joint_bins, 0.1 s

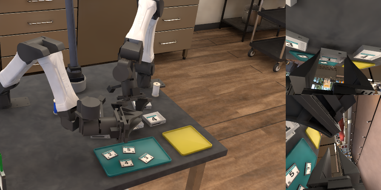R joints 28 41 108 -60 39 90, 444 82 123, 20 98 0, -1 0 100, 24. L joints 42 3 123 31 110 40, 329 106 35, 50 2 -87, -4 100 0, 69. Camera 1405 -461 857, -75 43 -51, 44 89 11

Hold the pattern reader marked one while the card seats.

128 128 128 128 128 128 81 128 131 130 124 128 129 219
